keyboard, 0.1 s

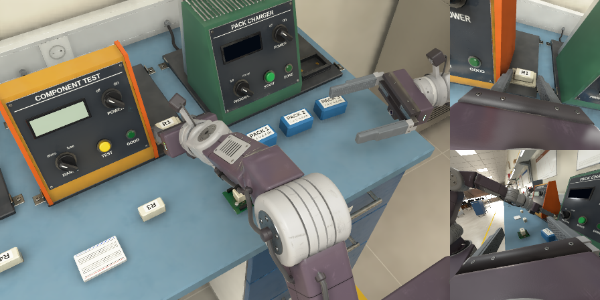R 242 643 601, -96 7 -28, -28 -4 96, 110. L -115 738 651, -41 59 69, 86 0 51, 61. Camera 793, 0 78 62, 100 0 0

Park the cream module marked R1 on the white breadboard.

L> a3 f3 w5
